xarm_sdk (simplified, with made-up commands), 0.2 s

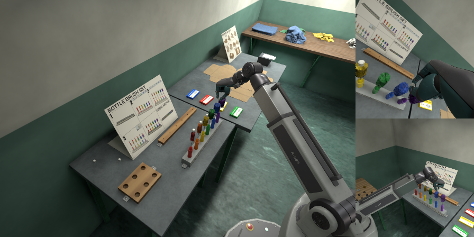R 636 -285 258, -1 0 -100, 99 -13 -1, 0, tips 15 42 122, 15 64 122, 7 33 71, -8 29 64, -17 31 56. Base. Camera 353 583 874, 39 -64 -66, -82 -57 6
arm.set_servo_cartesian([635.5, -284.9, 258.0, -179.6, 0.1, 82.7])
arm.set_gripper_position(0)
arm.move_thumb(15.1, 42.3, 122.0)
arm.move_index(15.4, 64.4, 122.4)
arm.move_middle(6.6, 33.5, 71.2)
arm.move_ring(-8.1, 28.5, 64.3)
arm.move_little(-16.9, 30.6, 56.4)
base.move(0.0, 0.0, 0.0)

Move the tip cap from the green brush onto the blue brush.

arm.set_servo_cartesian([633.7, -277.8, 252.7, -179.6, 0.1, 82.8])
arm.move_thumb(15.8, 52.6, 118.1)
arm.move_index(16.5, 55.1, 120.5)
arm.move_middle(6.5, 33.6, 71.0)
arm.move_ring(-7.9, 29.1, 63.5)
arm.move_little(-16.0, 30.6, 57.2)
base.move(-0.1, 0.1, 0.0)
